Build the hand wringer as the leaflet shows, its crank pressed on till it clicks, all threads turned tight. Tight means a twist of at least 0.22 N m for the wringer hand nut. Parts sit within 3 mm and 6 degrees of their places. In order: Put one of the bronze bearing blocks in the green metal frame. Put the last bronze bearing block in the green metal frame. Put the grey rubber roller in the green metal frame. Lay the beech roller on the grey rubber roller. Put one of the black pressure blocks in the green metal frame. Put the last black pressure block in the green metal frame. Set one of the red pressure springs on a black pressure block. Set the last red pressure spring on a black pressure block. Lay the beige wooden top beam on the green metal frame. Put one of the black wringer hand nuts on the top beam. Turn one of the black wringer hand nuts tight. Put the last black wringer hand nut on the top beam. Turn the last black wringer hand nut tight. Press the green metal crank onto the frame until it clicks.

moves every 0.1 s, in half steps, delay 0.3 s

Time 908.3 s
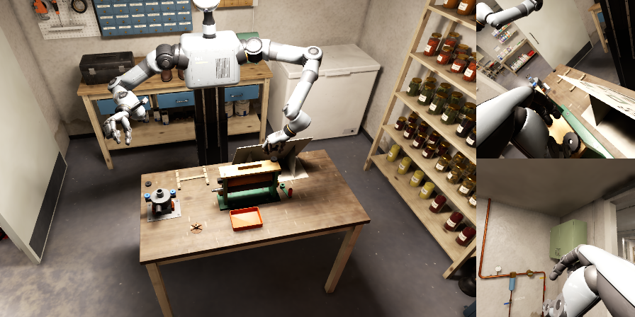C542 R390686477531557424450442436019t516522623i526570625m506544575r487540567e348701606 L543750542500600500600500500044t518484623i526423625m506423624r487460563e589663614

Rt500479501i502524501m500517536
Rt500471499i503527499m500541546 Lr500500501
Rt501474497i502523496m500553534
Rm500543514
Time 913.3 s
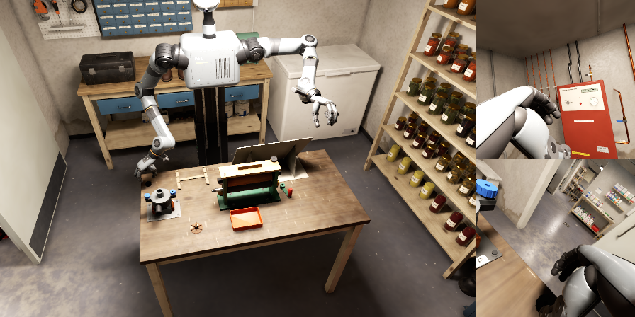C542 R377806550497600498409496459053t517512623i527581625m506582625r487540567e369721636 L591690520499563422433557547045t517484623i526423625m506423625r487460567e590664655

hold
hold
hold
R499498503
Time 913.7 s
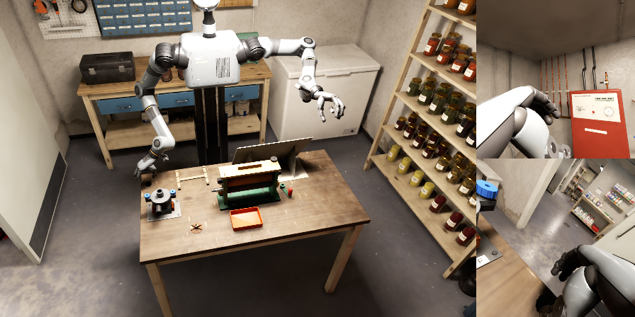C542 R377806550497600498409496459053t517512623i527581625m506582625r487540567e370721636 L596687523504557418428558537044t517484623i526423625m506423625r487460567e589669659

R500498500 L503498503
L504498505
hold
L500500500
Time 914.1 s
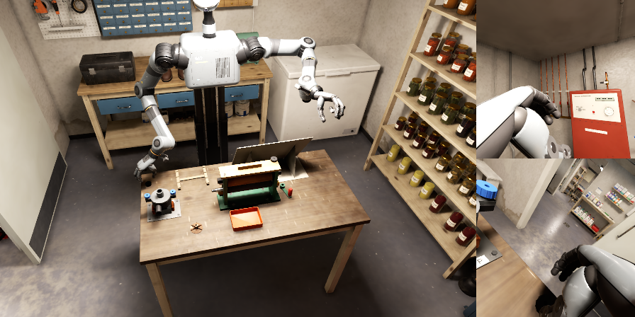C542 R377806550497600498409496459053t517512623i527581625m506582625r487540567e369721636 L596687523504557418428558537044t517484623i526423625m506423625r487460567e589669659

hold
hold
R493522515
R488542525
R488552521
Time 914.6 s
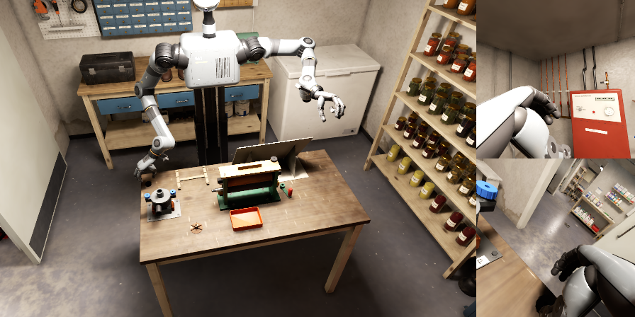C542 R377806550497600498409496459053t517512623i527581625m506582625r487540567e370721636 L596687523504557418428558537044t517484623i526423625m506423625r487460567e589669660

R494550508
R498544501
R499534498e505512485
R500520500e500508489
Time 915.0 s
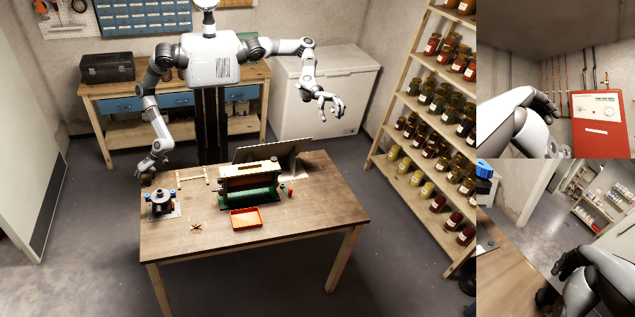C542 R375813554497600498409496459053t517512623i527581625m506582625r487540567e371721637 L596687523504557418428558537044t517484623i526423625m506423625r487460567e589669660

hold
hold
hold
hold
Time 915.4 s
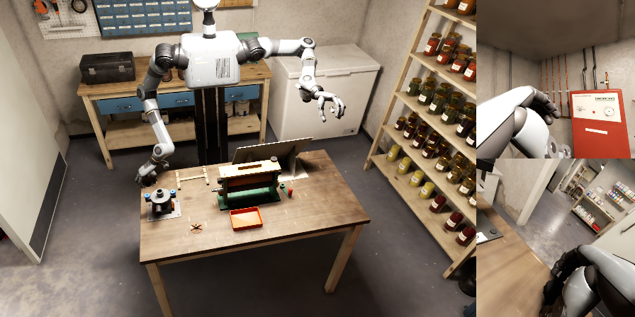C542 R375820554497600498409496459053t517512623i527581625m506582625r487540567e372724634 L596687523504557418428558537044t517484623i526423625m506423625r487460567e589669660

hold
R498500501
hold
hold
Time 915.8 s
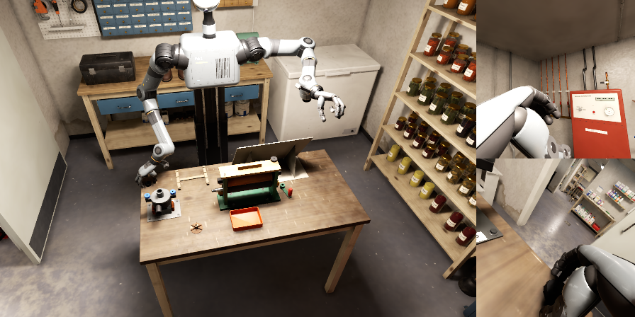C542 R375820554497600498409496459053t517512623i527581625m506582625r487540567e372724634 L596687523504557418428558537044t517484623i526423625m506423625r487460567e589669660

hold
Rt500505500i500495500m500495500
hold
Ri500495500m500494500
Rt500504500i500495500m500494500
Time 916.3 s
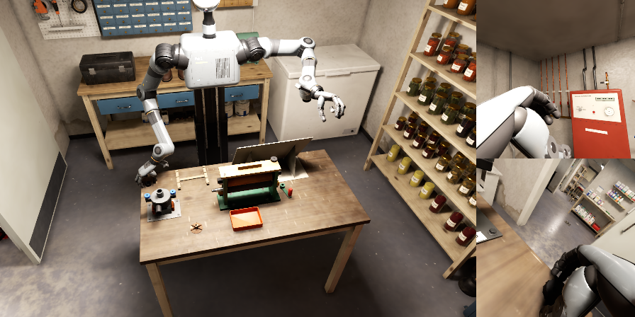C542 R374820554497600498409496459052t517512623i527581625m506582625r487540567e372724634 L596687523504557418428558537044t517484623i526423625m506423625r487460567e589669660

Rt500504500i499495500m500494500
Ri499495500m500494500
Rt500504500i499494500m500494500
Rt500504500i499494500m500494500
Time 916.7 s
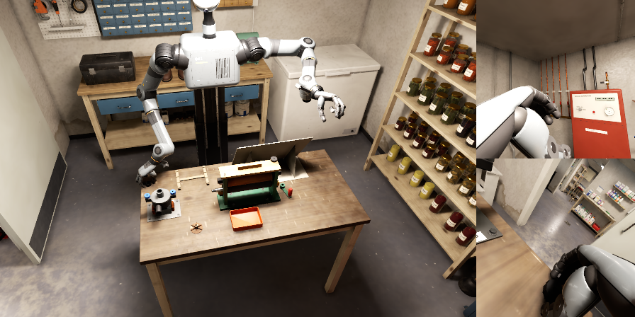C542 R374820554497600498409496459040t517518624i526574625m506574625r487540567e372724634 L596687523504557418428558537044t517484623i526423625m506423625r487460567e589669660

Rt500504500i499494500m500494500
Rt500501500i499494500m500494500
Rt500504499i500498499m500498499
Rt501512497i500496498m500496497r500500498
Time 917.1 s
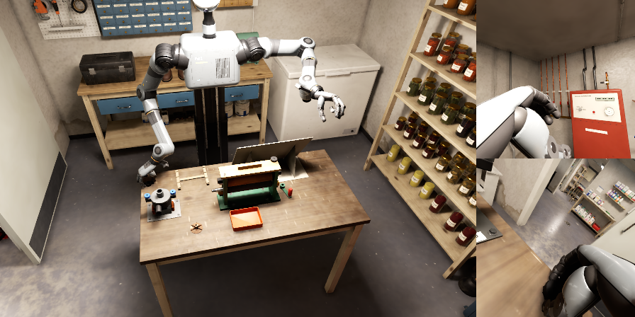C542 R374820554497600498409496459029t517522624i525568625m506567625r487540567e372724634 L596687523504557418428558537044t517484623i526423625m506423625r487460567e589669660

Rt502520495i500494497m500494496r500500497
Ri499492498m500492497
Rt501518496i499491498m500491497r500500497
Rr500500497
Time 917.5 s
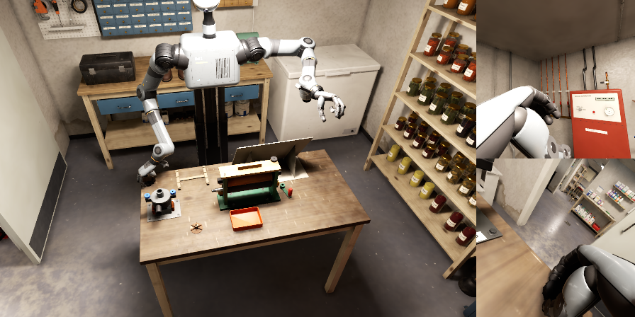C542 R374820554497600498409496459026t517523623i525566624m506565624r487540566e372724634 L596687523504557418428558537044t517484623i526423625m506423625r487460567e589669660

R500492500r500500497
R500478500r500500497
R500458500
R500438500r500501497
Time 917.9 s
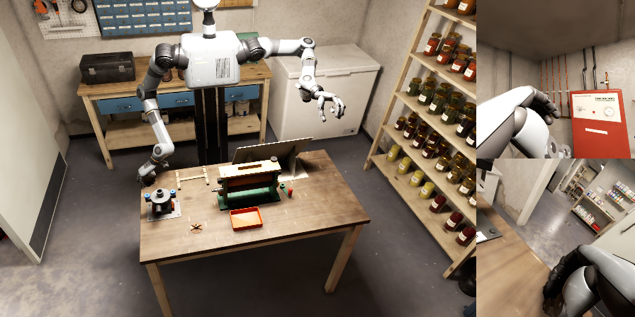C542 R374820554497600498409496459025t517524623i525566625m506565624r487540562e372724634 L596687523504557418428558537044t517484623i526423625m506423625r487460567e589669660

R499444503
R501472502
Rr500501499
hold
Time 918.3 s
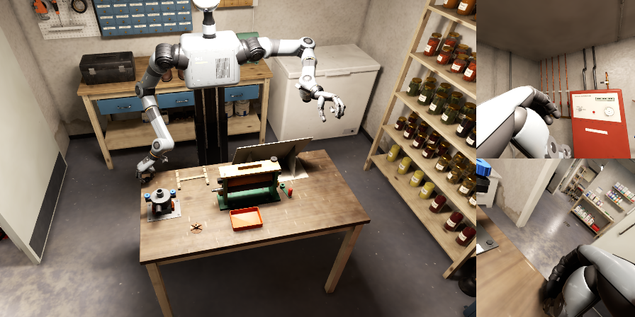C542 R374810554497600498409496459025t517524623i525566625m506565624r487541559e370721638 L596687523504557418428558537044t517484623i526423625m506423625r487460567e589669660

hold
Rt502517496r500501499
R506496498500496500500
R535480490501478502500e483490495
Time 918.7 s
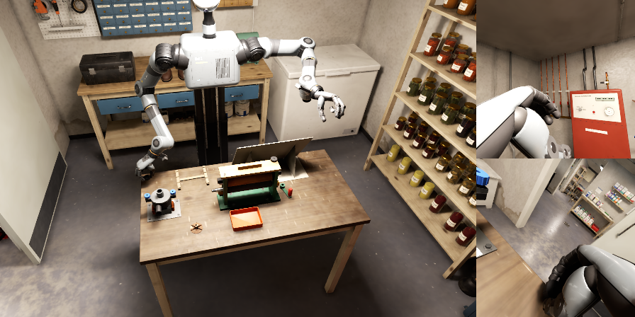C542 R374808554497600498409496459025t517524623i525566625m506565624r487542557e369720639 L596687523504557418428558537044t517484623i526423625m506423625r487460567e589669660

R565462479501458502500e473484490
R582454474500448500500e472482486
R586452472500446500500e473484484
R584452473500446500500e475486477
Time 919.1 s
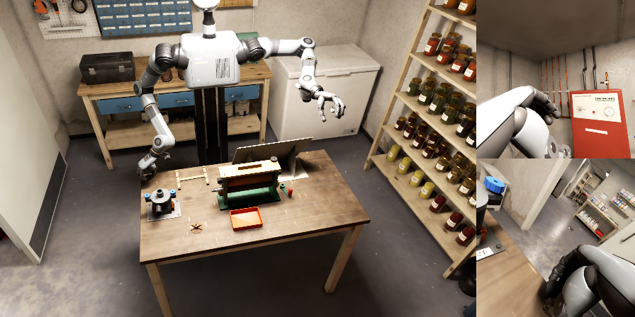C542 R379806552496600498414496449025t517524623i525566625m506565624r486543556e368719639 L596687523504557418428558537044t517484623i526423625m506423625r487460567e589669660

R581452472500446500500e475486471
R582454474499446498500e475486466
R584454473499448498500e478488461
R582454474500448500500
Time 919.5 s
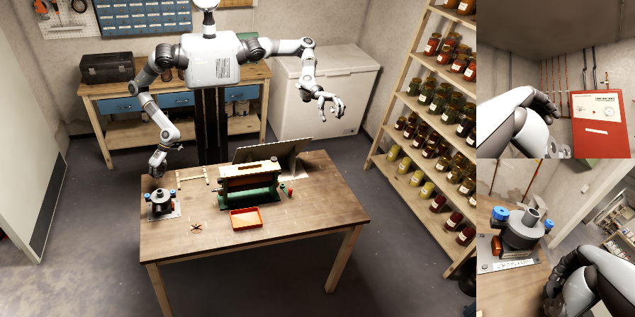C542 R397795546497600497441496419025t517524623i525566625m506565624r486543556e362716635 L596687523504557418428558537044t517484623i526423625m506423625r487460567e589669660

R583452471502446499500
R584452473502446499500
R582452474500446500500
R581454472500448500500e488488428
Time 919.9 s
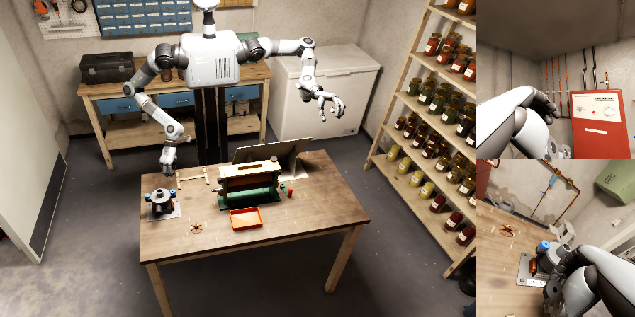C542 R415785541498600496477496403025t517524623i525566625m506565624r486543556e358714626 L596687523504557418428558537044t517484623i526423625m506423625r487460567e589669660

R583452471501448497500
R583452471501446497500
R582454474500446500500
R584452473500446500500
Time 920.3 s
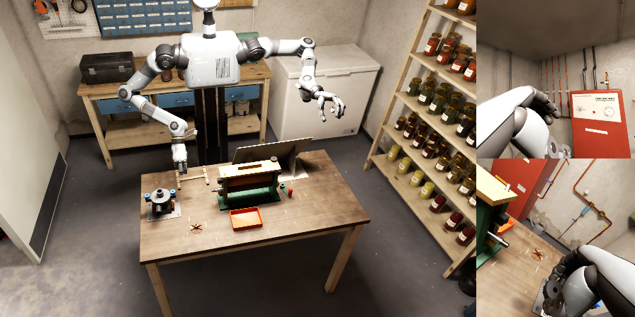C542 R434775535500600496517496401025t517524623i525566625m506565624r486543556e356712613 L596687523504557418428558537044t517484623i526423625m506423625r487460567e589669660

R583452471500448500500
R583450471502448499500
R583452471502446499500
R583452471502446499500
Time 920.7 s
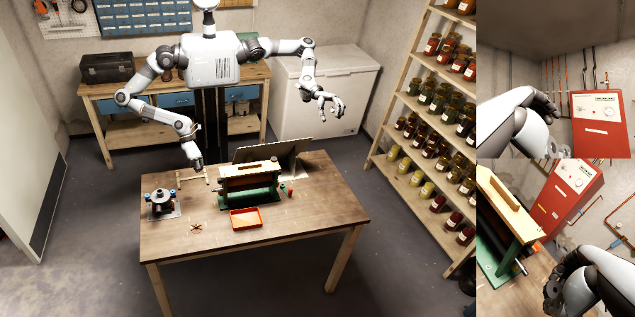C542 R452765529502600496554496416025t517524623i525566625m506565624r486543556e357709595 L596687523504557418428558537044t517484623i526423625m506423625r487460567e589669660

R583452471501448497500
R581454472499448498500
R576466475500452500500
R551496482502468499500
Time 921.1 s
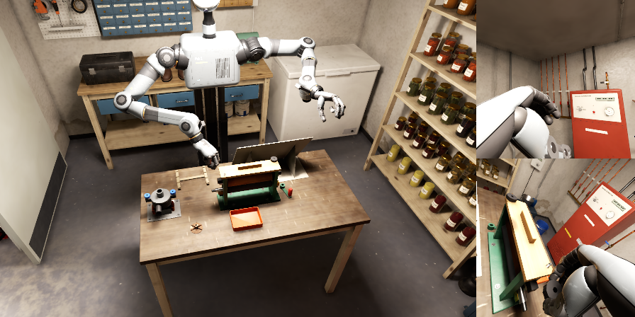C542 R470755523502600498583497444025t517524623i525566625m506565624r486543556e364704575 L596687523504557418428558537044t517484623i526423625m506423625r487460567e589669660

R523524492502486499500
R502526499
R496510501499500498500 L496498501
hold
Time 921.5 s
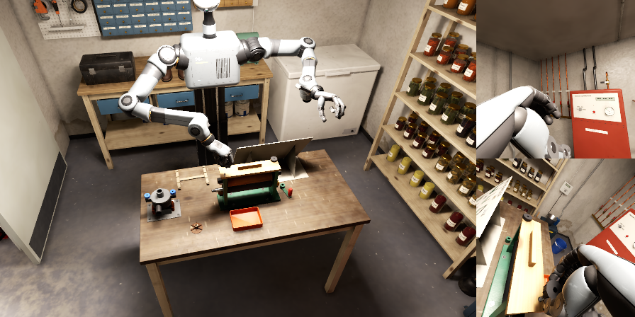C542 R483752519503600499595497470025t517524623i525566625m506565624r486543556e375698560 L596687523504558418428558537044t517484623i526423625m506423625r487460567e589669660

hold
hold
R504500499
R507500495
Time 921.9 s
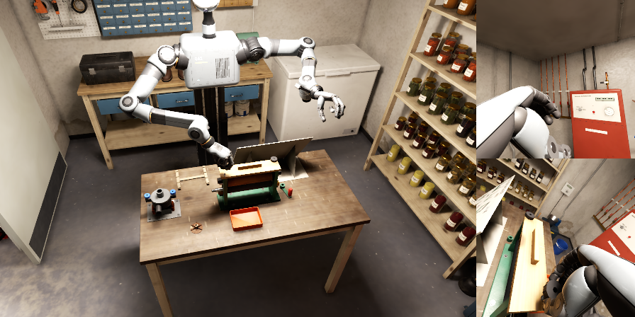C542 R483754519504600499595496470025t517524623i525566625m506565624r486543556e376699560 L596687523504557418428558537044t517484623i526423625m506423625r487460567e589669660

R511502488
R510510486
R506522492
R501528497
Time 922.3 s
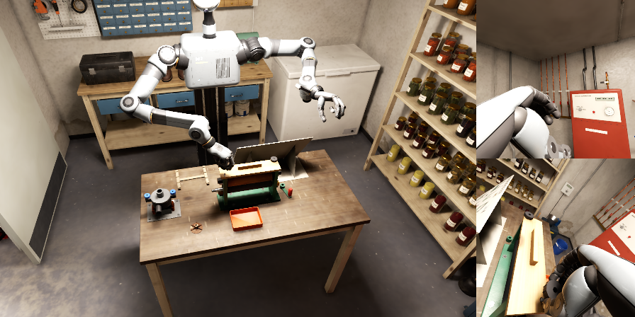C542 R484754518504600499595496470025t517524623i525566625m506565624r486543556e376699560 L596687523504557418428558537044t517484623i526423625m506423625r487460567e589669660

R498524501
R499518503
R501514502
R500508500
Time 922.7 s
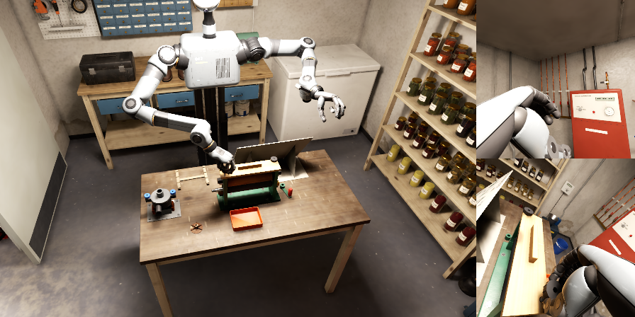C542 R485759517504600499595496470025t517524623i525566625m506565624r486543556e379701559 L596687523504557418428558537044t517484623i526423625m506423625r487460567e589669660

hold
L502500499
hold
hold
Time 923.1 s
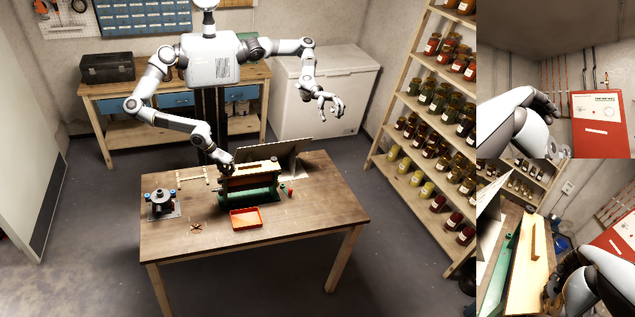C542 R485760517504600499595496470025t517524623i525566625m506565624r486543556e379702560 L596687523504557418428558537044t517484623i526423625m506423625r487460567e589669660

R500506500
R503504501e502496495
hold
R501506502
R497506503
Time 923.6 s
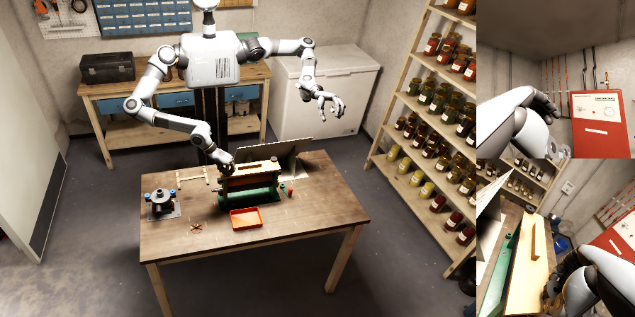C542 R485760517504600499595496470025t517524623i525565625m506565624r486543556e379702560 L596687523504557418428558537044t517484623i526423625m506423625r487460567e589669660

R495504504
R494506500
hold
R494504496
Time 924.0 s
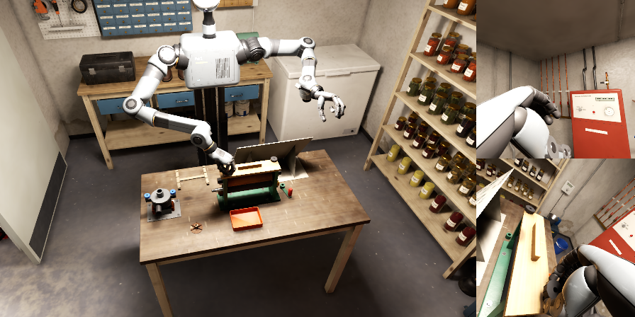C542 R485760517504600499595496470025t517524623i525566625m506565624r486543556e379701559 L596687523504557418428558537044t517484623i526423625m506423625r487460567e589669660

L497500497
R498506494
R500506494
R503504497
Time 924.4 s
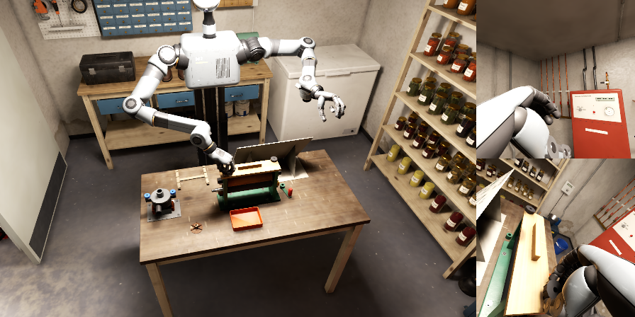C542 R485760517504600499595496470025t517524623i525566625m506565624r486543556e379701559 L596687523504557418428558537044t517484623i526423625m506423625r487460567e589669660

hold
R503506503
R502506506
R503506508 L503500501
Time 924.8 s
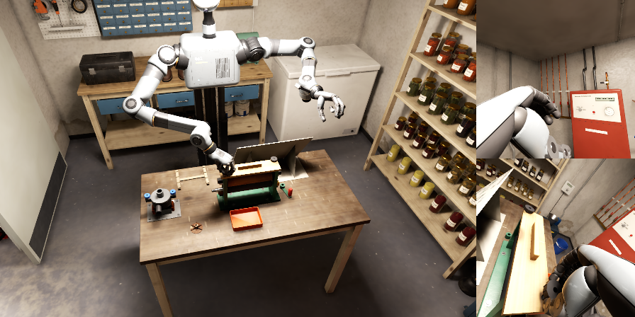C542 R485760516504600499595496470025t517524623i525565625m506565624r486543556e379701559 L596686523504557418428558537044t517484623i526423625m506423625r487460567e589669660

R498506507
R496506506
R493506505
R492506501
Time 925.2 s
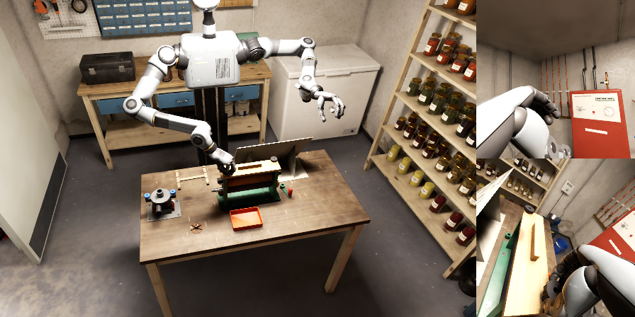C542 R486760517504600499595496470025t517524623i525565625m506565624r486543556e379701559 L596687523504557418428558537044t517484623i526423625m506423625r487460567e589669660

R490504497
R494504494
R495506493 L497500497
R502502493
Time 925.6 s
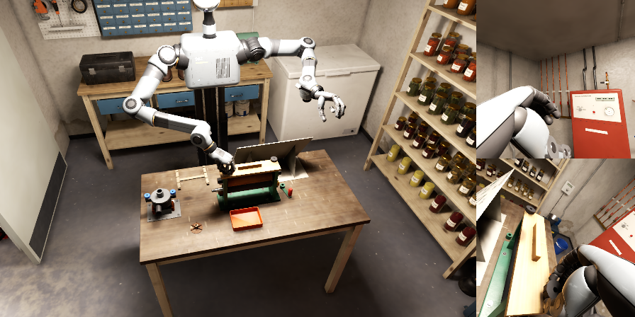C542 R485760517504600499595496470025t517524623i525566625m506565624r486543556e379701560 L596687523504557418428558537044t517484623i526423625m506423625r487460567e589669660

R504500494
R508498497m500493498
R508498499
R509498501 L502502499
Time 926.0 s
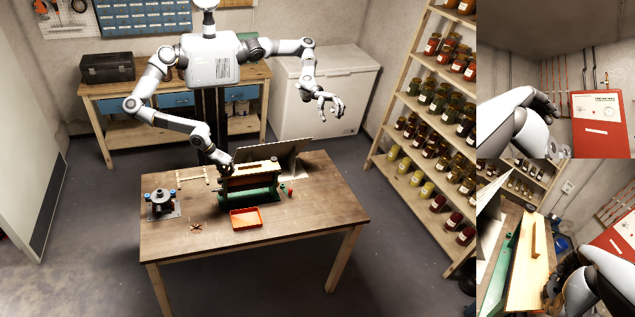C542 R484761516504600499595496470025t517524623i525565625m506565624r486543556e379701559 L596687523504557418428558537044t517484623i526423625m506423625r487460567e589669660

R510498503 L504502499
R505498502
R501498502
Rt501519495
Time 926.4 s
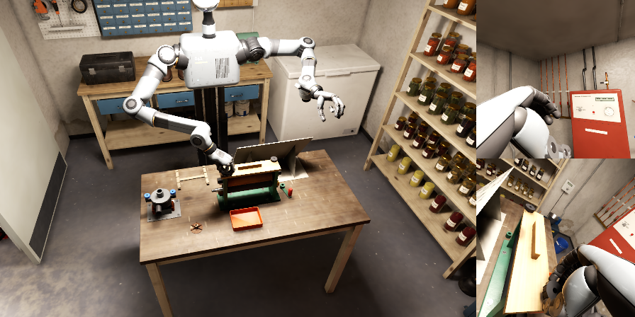C542 R485761517503600499595496470025t517523623i525565624m506564625r486543556e379701559 L596686523504557418428558537044t517484623i526423625m506423625r487460567e589669660

hold
hold
hold
R502502499
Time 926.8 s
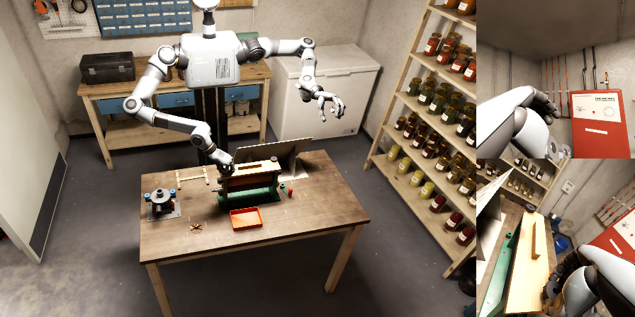C542 R485761517504600499595496470025t517523623i525565624m506564625r486543556e379701559 L596687523504557418428558537044t517484623i526423625m506423625r487460567e589669660

R502506499
R503508501 L500500500
R503510501
hold
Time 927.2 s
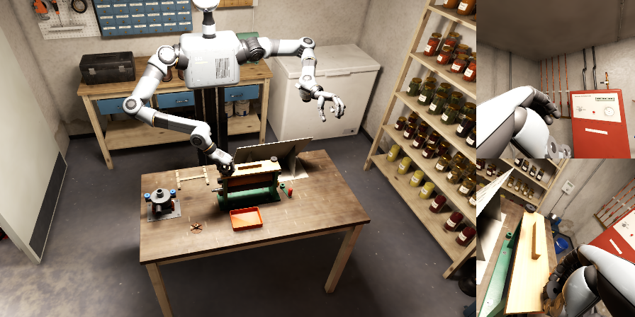C542 R485761517504600499595496470025t516523623i525565624m506565625r486543556e379701559 L596687523504557418428558537044t517484623i526423625m506423625r487460567e589669660

hold
hold
R504502499500538500500 L504502499
R504504499500578500500t503520495m500493497
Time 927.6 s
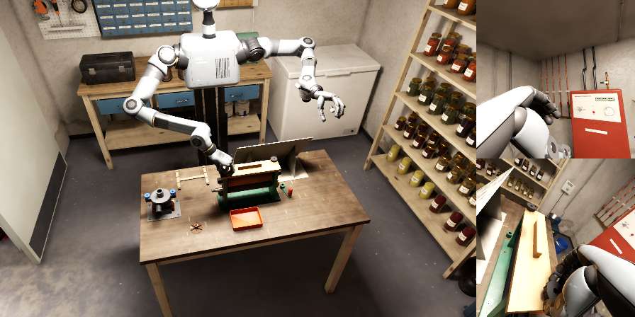C542 R485763517504600499595496470025t516523623i525564624m506565625r486543556e379702560 L596686523504557418428558537044t517484623i526423625m506423625r487460567e589669660

R502502499499598498500
R502502499499604498500
R501502497498608501500
R501502497498608501500
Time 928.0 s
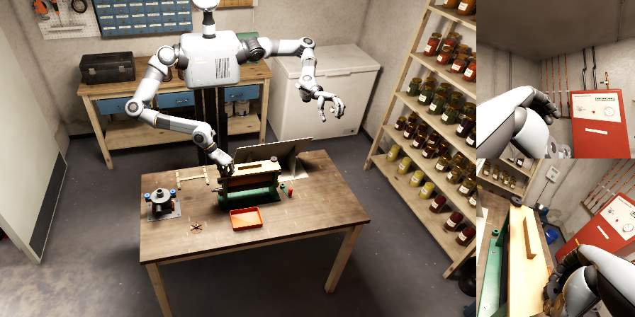C542 R485763517503600498584497446025t516523623i525564624m506564625r486543556e380709565 L596687523504557418428558537044t517484623i526423625m506423625r487460567e589669660

R501502497497608499500e603542528
R501502497499608498500
R499502498500608500500
R500502500500604500500e618502510
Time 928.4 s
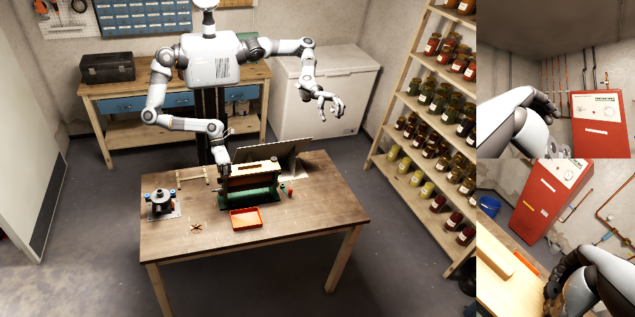C542 R484763516501600497523497403025t516523623i525564624m506565625r486543556e395725577 L596686523504557418428558537044t517484623i526423625m506423625r487460567e589669660

R501500502499572503500
R500500500499532503500
Rt505519495i499491497m500490496
hold
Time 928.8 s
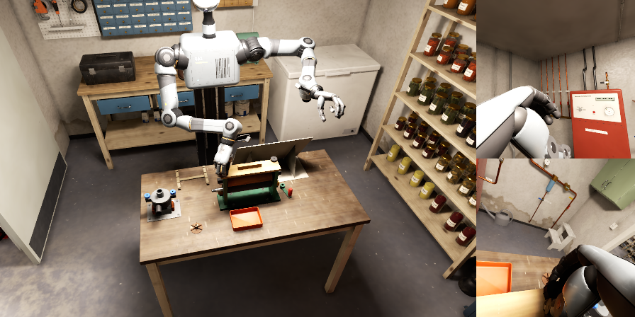C542 R484763516499600497448497415025t515524623i525565624m506565625r486543556e419728580 L596687523504557418428558537044t517484623i526423625m506423625r487460567e589669660

R502500499t504516496i499492498m500492497
R502500499503498497500t500507499i500497499m500497499
R501500497505496496500t499500500i500501500m500501500
R502498499505496496500t499499500i500501500m500501500
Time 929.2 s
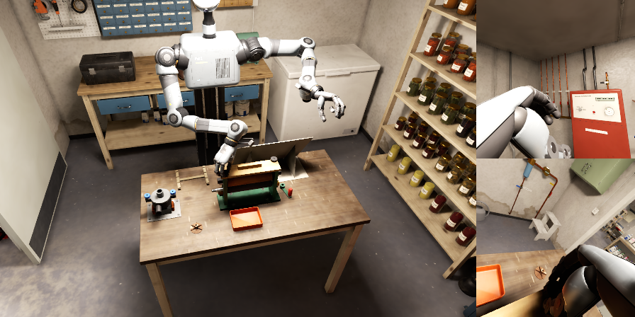C542 R484763516498600497437496423025t517524623i525565624m506566625r486543556e423728581 L596687523504557418428558537044t517484623i526423625m506423625r487460567e589669660

R503498501504496499500t499499500i500502500m500502500
R503498501500494500500t500498500i500502500m500502500
R501498502500492500500t500496500i500505500m500505500
R501500502500462500500t500495500i501507500m500508499r500499505
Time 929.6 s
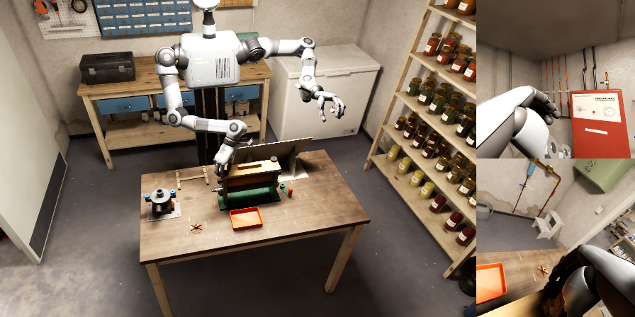C542 R484763516500600500438500421028t516523624i525567625m506568625r486543556e423728581 L596687523504557418428558537044t517484623i526423625m506423625r487460567e589669660

R500500500500422500500t501497500m500506499r500497506e414502490
R496500499500398500500m500503500r500498507
R494500502500392500500r500499505
R496500501500392500500m500499500r500500504e395468477
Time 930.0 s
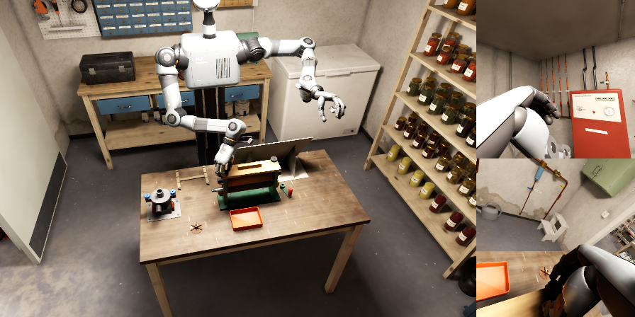C542 R485762516500600500449500414036t516519623i526572625m506573625r487542557e419728580 L596687523504557418428558537044t517484623i526423625m506423625r487460567e589669660

R501500502503392501500
R503500501503392501500 L502502499
R502500499502392499500r500500501e431428448
R500498500501390497500 L503500501
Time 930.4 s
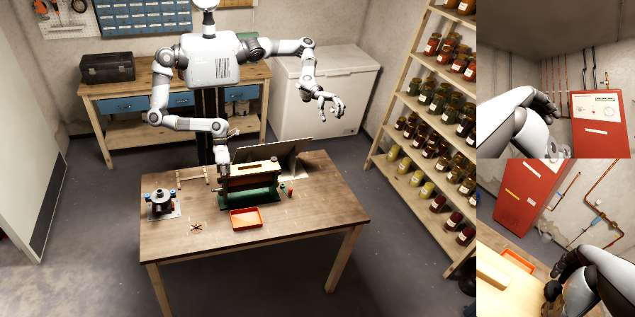C542 R484763517500600500524500403041t517518623i526575625m506576625r487540565e396725576 L596686523504557418428558537044t517484623i526423625m506423625r487460567e589669660

R497498499502392499500
R497498499502394499500 L498500501
R497498499502396499500e528438440
R499496498502396499500
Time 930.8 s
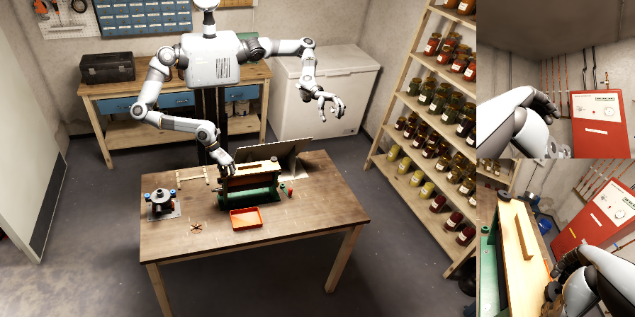C542 R485763517499600500586501450041t517518623i526575625m506575624r487540567e382711565 L596687523504557418428558537044t517484623i526423625m506423625r487460567e589669660

R502496499502394499500
R502494499502392499500
R501496502503390501500
R501496502503390501500
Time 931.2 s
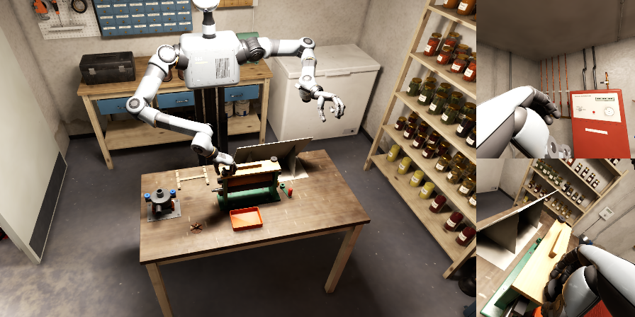C542 R484763517499600499597501524040t517518623i526575625m506575624r487540567e387697553 L596687523504557418428558537044t517484623i526423625m506423625r487460567e589670660

R500498500501390502500
R500498500501392502500
R500498500501392504500
R500496500499392504500e594470503
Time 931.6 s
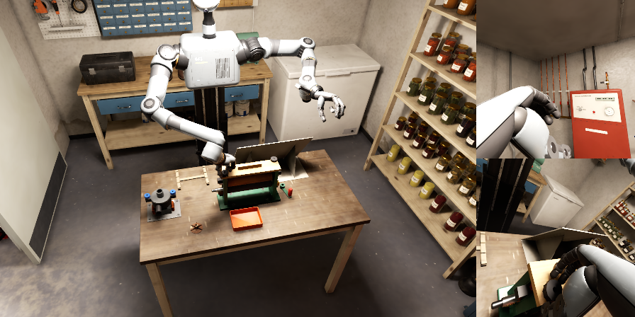C542 R484763517501600499551500586040t517518623i526575625m506575624r487540567e407693546 L596687523504557418428558537044t517484623i526423625m506423625r487460567e589670660

R500496500499392503500e573464502
R499496498499392503500e554454498 L497498499
R499498498499394503500
R497498499501424502500
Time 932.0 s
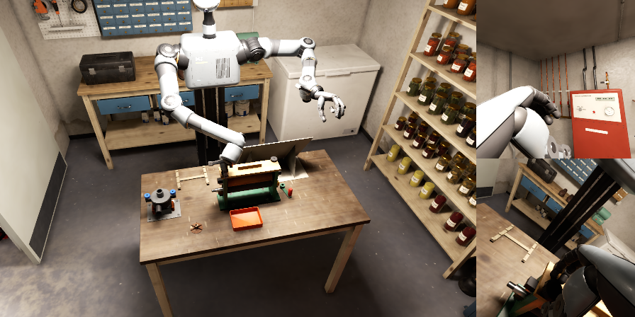C542 R484763517501600500473500596040t517518623i526575625m506575624r487540567e429688545 L596687523504557418428558537044t517484623i526423625m506423625r487460567e589669660

R498500501501466502500
L498500501
hold
hold
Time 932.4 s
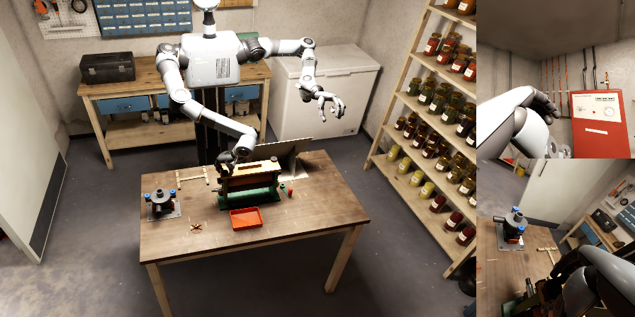C542 R484762517501600500417500555040t517518623i526575625m506575624r487540567e435682545 L596687523504557418428558537044t517484623i526423625m506423625r487460567e589669660

hold
R501500502500502500500t500504500i500496500m500496500 L501500502
R501500502500504500500t500505500i500495500m500495500
R500500500500506500500t500505500
